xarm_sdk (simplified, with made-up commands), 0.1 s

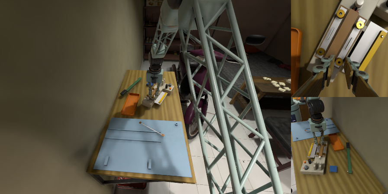R 813 212 94, 0 0 -100, -7 -100 0, 27. Camera 63 217 760, 73 6 -68, 9 -100 0
arm.set_servo_cartesian([813.0, 211.9, 93.9, -179.9, -0.2, -4.1])
arm.set_gripper_position(130)

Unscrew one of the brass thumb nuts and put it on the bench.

arm.set_servo_cartesian([813.5, 212.2, 94.1, -179.9, -0.2, -24.6])
